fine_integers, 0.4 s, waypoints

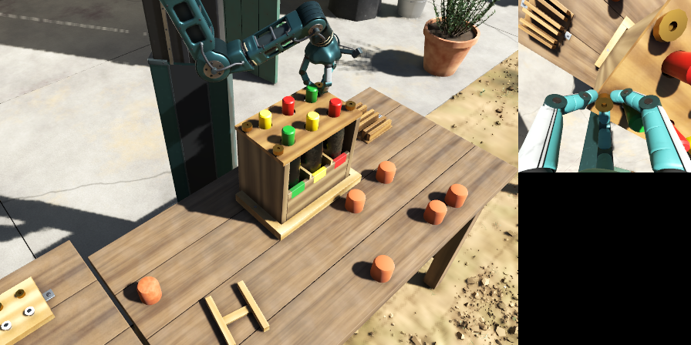R -50 389 288, 0 0 -100, 79 -61 1, 23, tips 0 -21 151, 16 9 151, -17 10 151. Base. Camera 1038 324 1037, -69 -7 -72, -10 100 0
-5021,38871,28847,28133,13854,10,2258,0,-2056,15111,1632,942,15114,-1677,968,15135,0,0,0

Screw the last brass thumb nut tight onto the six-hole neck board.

-5047,38895,28939,26859,16287,10,2518,0,-2160,15111,1738,946,15115,-1839,1104,15165,-31,0,2
